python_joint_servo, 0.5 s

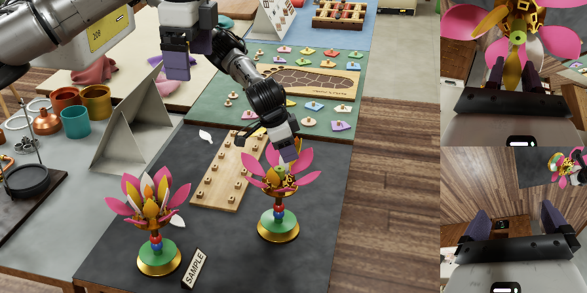R joints 111 64 -86 101 104 -110 40, 469 -389 650, 0 0 -100, 0 100 0, 94. L joints 51 -2 -64 70 24 -93 79, 578 -58 266, 33 13 -94, -35 94 0, 36. Torso joints 554. Base. Camera 761 -1086 975, -28 79 -55, 95 31 -5
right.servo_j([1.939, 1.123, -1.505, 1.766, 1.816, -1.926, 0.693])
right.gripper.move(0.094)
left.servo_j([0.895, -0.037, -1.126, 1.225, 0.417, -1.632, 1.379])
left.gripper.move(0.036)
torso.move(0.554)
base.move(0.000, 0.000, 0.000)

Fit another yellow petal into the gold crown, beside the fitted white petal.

left.servo_j([0.882, -0.044, -1.137, 1.196, 0.396, -1.606, 1.386])
left.gripper.move(0.029)
